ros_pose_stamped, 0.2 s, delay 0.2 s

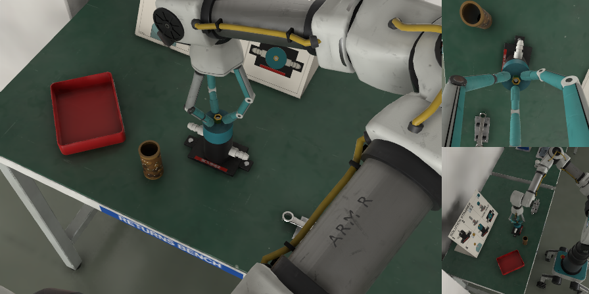R 531 6 125, 0 0 -100, 94 -35 0, 19, tips 0 -16 199, 15 8 199, -13 8 199. Base. Camera 39 -253 845, 50 26 -83, 45 -89 0
pose: {position: {x: 0.5308, y: 0.0055, z: 0.1255}, orientation: {x: 0.822, y: 0.569, z: 0.001, w: 0.001}}
gripper: {position: 0.0194}
thumb: {thumb_x: 0.0000, thumb_y: -0.0161, thumb_z: 0.1994}
index: {index_x: 0.0147, index_y: 0.0082, index_z: 0.1992}
middle: {middle_x: -0.0134, middle_y: 0.0076, middle_z: 0.1990}
base: {forward: 0.0000, left: 0.0000, turn_left: 0.000}

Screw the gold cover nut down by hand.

pose: {position: {x: 0.5312, y: 0.0053, z: 0.1251}, orientation: {x: 0.447, y: 0.895, z: 0.000, w: 0.002}}
gripper: {position: 0.0201}
index: {index_x: 0.0143, index_y: 0.0079, index_z: 0.1992}
middle: {middle_x: -0.0135, middle_y: 0.0077, middle_z: 0.1990}
base: {forward: 0.0000, left: 0.0002, turn_left: 0.000}
